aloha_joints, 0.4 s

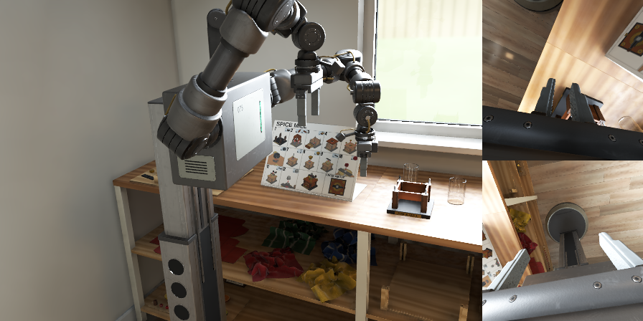R joints 142 7 -89 118 -66 47 -148, 318 -19 468, 0 0 -100, 0 -100 0, 110. L joints 107 57 -117 129 -75 -1 169, 401 363 177, -1 1 -100, -17 99 1, 24. Torso joints 827. Base. Camera 659 -1150 755, -42 85 -33, 91 42 -6
[1.862, 0.989, -2.037, 2.245, -1.306, -0.010, 2.956, 0.22, 2.473, 0.125, -1.557, 2.065, -1.150, 0.828, -2.578, 1.00, 0.827, 0.000, 0.000, 0.000]

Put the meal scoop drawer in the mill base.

[1.866, 0.996, -2.037, 2.255, -1.308, -0.011, 2.959, 0.22, 2.476, 0.123, -1.553, 2.066, -1.149, 0.829, -2.572, 1.00, 0.827, -0.037, -0.003, 0.163]
